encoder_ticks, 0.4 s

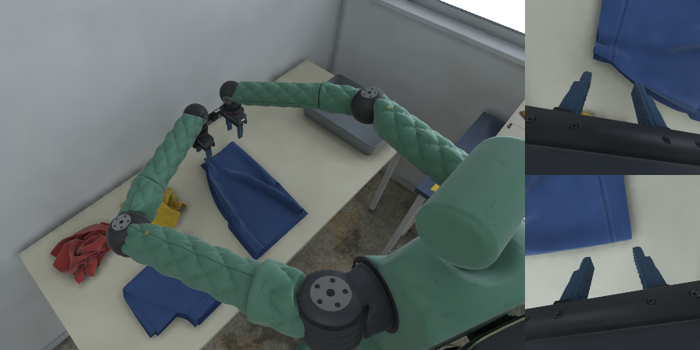R joints 85 -2 -100 49 92 -78 -62, 951 184 122, 0 0 -100, 91 41 0, 55. L joints 74 46 -82 85 79 -85 -28, 883 337 121, 0 0 -100, -91 -41 0, 56. Torso joints 724. Base. Camera -51 439 1219, 55 -21 -81, -36 -93 -1
3011,2020,907,2608,3096,1158,1342,55,2886,2576,1120,3011,2942,1082,1730,56,724,0,0,2048

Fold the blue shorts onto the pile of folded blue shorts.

2998,2016,901,2597,3092,1171,1337,55,2875,2551,1117,2990,2931,1093,1737,56,723,0,0,2048
